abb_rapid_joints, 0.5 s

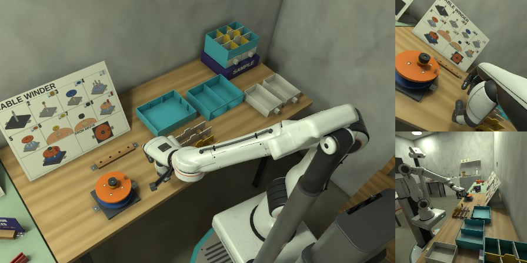R joints -61 -14 136 -72 52 76, 387 316 860, 17 -3 -98, 97 15 17, 20, tips 24 38 155, 24 95 156, 9 62 105, -14 57 94, -30 55 85. Torso joints 334. Base. Camera -264 582 1913, 54 -35 -77, -47 -88 7
MoveAbsJ [-61.1,-14.1,135.7,-72.4,52.5,76.5], vmax, fine, tool0;
g_MoveTo 19.6;
Set_thumb [23.6,37.6,154.7];
Set_index [23.9,95.5,156.2];
Set_middle [9.0,61.6,105.3];
Set_ring [-14.1,56.8,93.8];
Set_little [-30.2,55.3,84.6];
Set_torso [334.3];
Set_base [0.0,0.0,0.0];

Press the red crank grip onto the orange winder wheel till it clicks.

MoveAbsJ [-59.5,-9.2,134.4,-71.2,59.4,62.6], vmax, fine, tool0;
g_MoveTo 20.1;
Set_thumb [23.5,37.0,154.6];
Set_index [23.9,95.2,156.2];
Set_middle [9.0,61.7,105.5];
Set_ring [-14.2,57.0,93.4];
Set_little [-29.8,55.5,84.4];
Set_base [0.1,0.0,0.0];
